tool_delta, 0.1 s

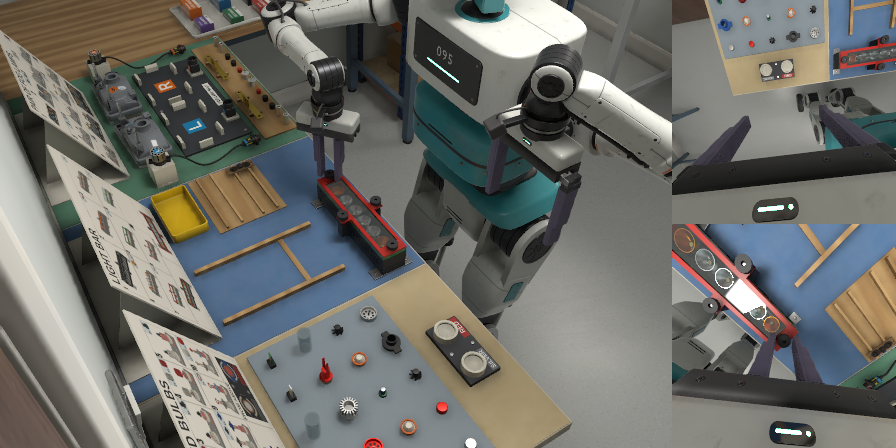R -36 1003 1140, 0 100 0, -93 0 37, 31. L 284 766 769, 0 100 0, -51 0 86, 128. Base. Camera 1908, -2 72 70, 100 2 0

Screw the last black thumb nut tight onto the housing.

R500500500500500444500 B500500500
